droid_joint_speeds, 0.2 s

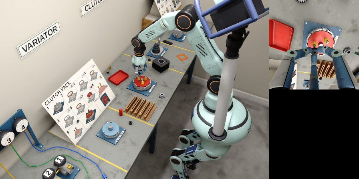R joints 5 25 102 1 44 -166, 480 -40 112, 0 0 -100, -94 33 0, 16, tips 0 -15 146, 16 9 146, -13 7 146. Torso joints 268. Base. Camera -38 999 1111, 33 -63 -71, -88 -47 0

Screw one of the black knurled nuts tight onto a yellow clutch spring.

[0.02, 0.09, -0.01, 0.00, -0.05, -0.02, 0.99, 0.000, 0.000, 0.000, 0.000, 0.000, 0.000, 0.000, 0.000, 0.000, 0.000, 0.000, 0.000, 0.00]
